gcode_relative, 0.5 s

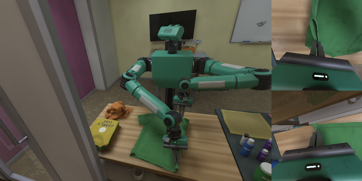R 769 78 843, 39 19 -90, -3 -98 -21, 4. L 475 96 900, 16 1 -99, -11 -99 -2, 5. Base. Camera 1183 34 1458, -83 -28 -48, -28 96 -7

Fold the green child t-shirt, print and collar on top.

T1 G91 G1 X-0.9 Y-10.8 Z-2.0 A6.3 B-1.0 C2.5 S6.4
T2 G91 G1 X-5.8 Y-46.5 Z-13.9 A3.9 B-2.7 C0.6 S6.5
